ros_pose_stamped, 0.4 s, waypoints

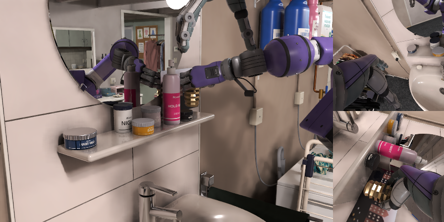R 366 -532 1303, 28 -90 -34, 95 30 0, 39, tips 14 11 125, 22 65 126, 4 65 125, -12 63 122. L 418 -41 1437, 0 0 -100, -100 0 0, 96, tips 15 12 123, 21 -106 124, 4 -106 125, -13 -107 122. Camera 574 512 1436, -12 -97 -20, -99 13 -1
right_pose: {position: {x: 0.3655, y: -0.5324, z: 1.3030}, orientation: {x: 0.485, y: 0.660, z: -0.340, w: 0.461}}
right_gripper: {position: 0.0394}
right_thumb: {thumb_x: 0.0145, thumb_y: 0.0108, thumb_z: 0.1246}
right_index: {index_x: 0.0216, index_y: 0.0652, index_z: 0.1256}
right_middle: {middle_x: 0.0045, middle_y: 0.0651, middle_z: 0.1254}
right_ring: {ring_x: -0.0124, ring_y: 0.0631, ring_z: 0.1216}
left_pose: {position: {x: 0.4179, y: -0.0411, z: 1.4366}, orientation: {x: 0.708, y: -0.706, z: 0.000, w: 0.002}}
left_gripper: {position: 0.0960}
left_thumb: {thumb_x: 0.0150, thumb_y: 0.0120, thumb_z: 0.1231}
left_index: {index_x: 0.0211, index_y: -0.1057, index_z: 0.1242}
left_middle: {middle_x: 0.0040, middle_y: -0.1062, middle_z: 0.1253}
left_ring: {ring_x: -0.0125, ring_y: -0.1069, ring_z: 0.1215}

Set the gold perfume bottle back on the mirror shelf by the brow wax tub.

right_pose: {position: {x: 0.3690, y: -0.5355, z: 1.2745}, orientation: {x: 0.468, y: 0.676, z: -0.327, w: 0.467}}
right_gripper: {position: 0.0244}
right_thumb: {thumb_x: 0.0144, thumb_y: 0.0338, thumb_z: 0.1216}
right_index: {index_x: 0.0208, index_y: 0.0531, index_z: 0.1219}
right_middle: {middle_x: 0.0038, middle_y: 0.0594, middle_z: 0.1235}
right_ring: {ring_x: -0.0126, ring_y: 0.0605, ring_z: 0.1208}
left_pose: {position: {x: 0.4180, y: -0.0412, z: 1.4365}, orientation: {x: 0.708, y: -0.706, z: 0.000, w: 0.001}}
